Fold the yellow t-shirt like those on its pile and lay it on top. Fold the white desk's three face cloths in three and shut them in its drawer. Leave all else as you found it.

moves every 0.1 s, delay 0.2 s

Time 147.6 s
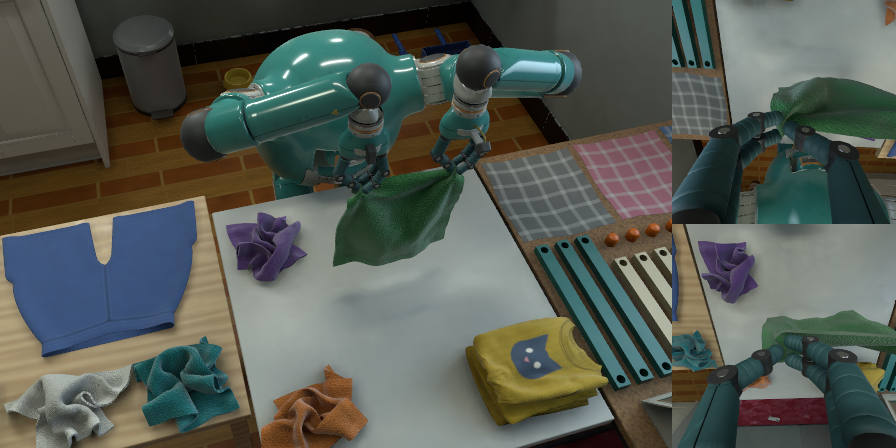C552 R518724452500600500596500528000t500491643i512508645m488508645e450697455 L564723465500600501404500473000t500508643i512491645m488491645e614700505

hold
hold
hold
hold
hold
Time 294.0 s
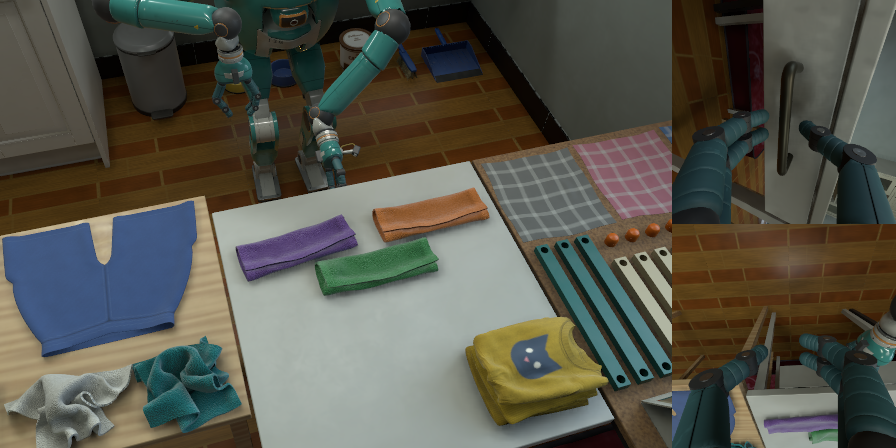C552 R446779562505599484596500528034t500474645i512525646m488525646e372725595 L514821528526535410510406467033t500525646i512476647m488475647e545751613

Lt500495500i500504500m500505500
Li500505500m500506500
Lt500494500i500505500m500506500
Lt500495500i500505500m500506500
Lt500495500i500505500m500506500
Lt500495500i500505500m500506500
Lt500495500i500505500m500506500
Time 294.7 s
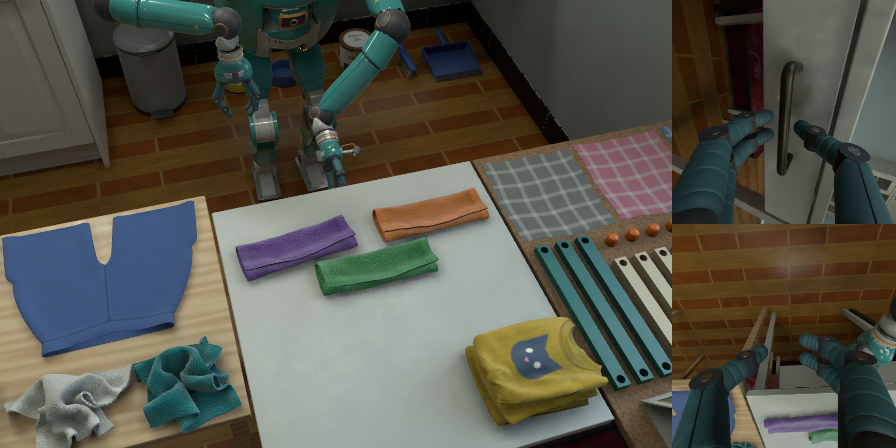C552 R446779562505599484596500528034t500474645i512525646m488525646e372725595 L514821528526535410510406467020t500519646i512481647m488482647e545751613

Lt500495500i500505500m500506500
Lt500495500i500505500m500506500
Lt500499500i500505500m500507499
Li500506500m500501499
Lt500493497i500504498m500506497
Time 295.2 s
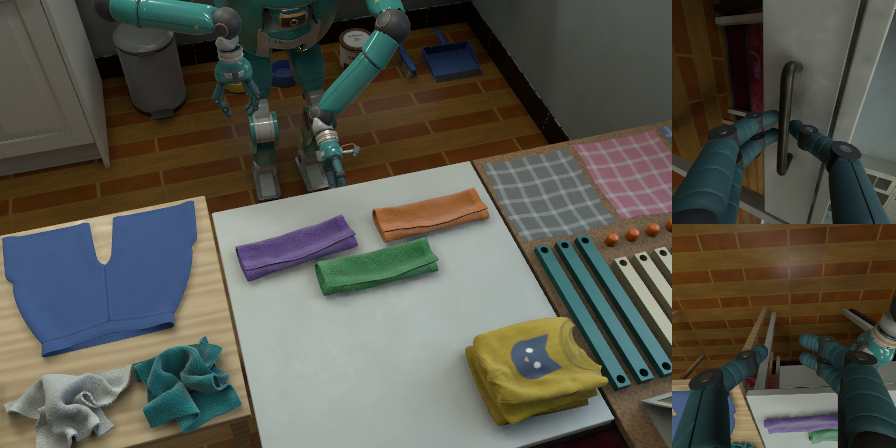C552 R446779562505599484596500528034t500474645i512525646m488525646e372725595 L514821528526535410510406467005t500512646i512489647m488490648e545751613

Lt500481491i500511494m500515493
Lt500472484i500519489m500523488
Lt500471482i500522488m500525487
Lt500475484
Lt500481488i500516492
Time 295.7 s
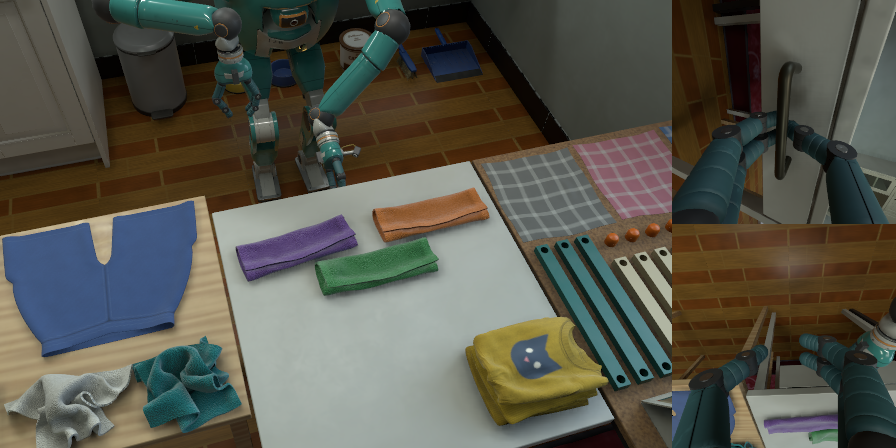C552 R446780562505599484596500528034t500474645i512525646m488525646e372725595 L515821527526534410510406467000t500503642i512495644m488496645e544751613

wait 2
L497500505t500480487
L497500507i500516491
L496500511
L495500515
L494500517
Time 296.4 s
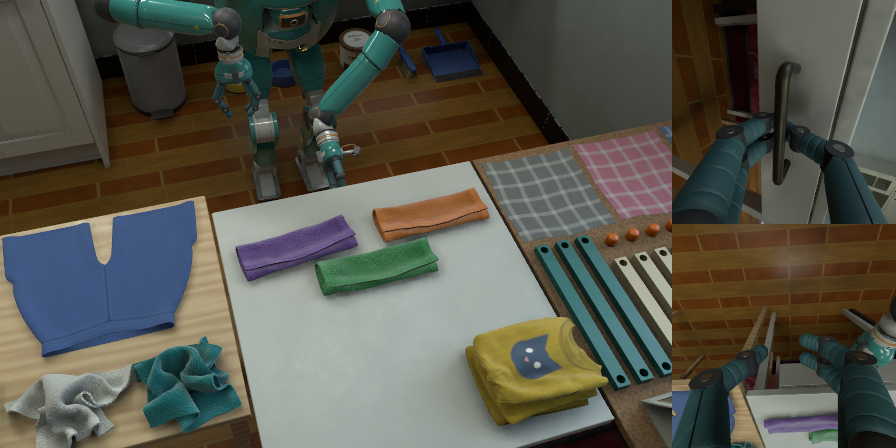C552 R446780562505599484596500528034t500474645i512525646m488525646e372725595 L514821529526534410510406467000t500502642i512497644m488498645e545751613

L494500520
L494500521
L494499521
L494499521
L494499522
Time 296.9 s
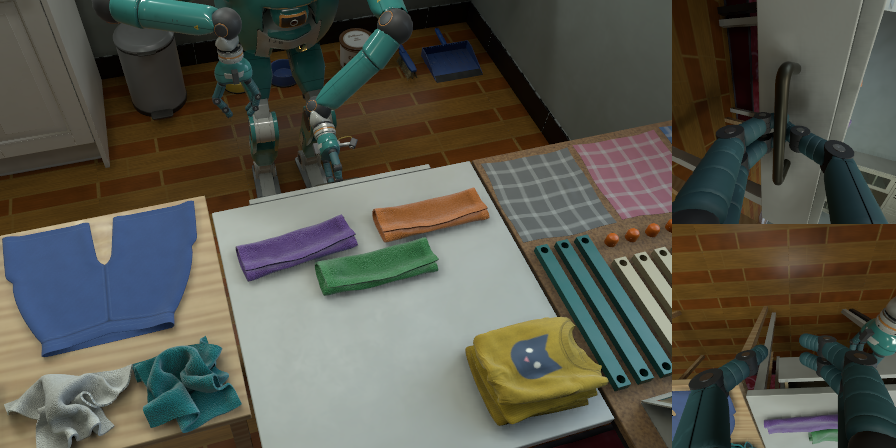C552 R446780562505599484596500528034t500474645i512525646m488525646e372725595 L512821537526535410510406467000t500502642i512497644m488498645e546751613

L494499522
L494499521
L494499521
L494499521
L494499521
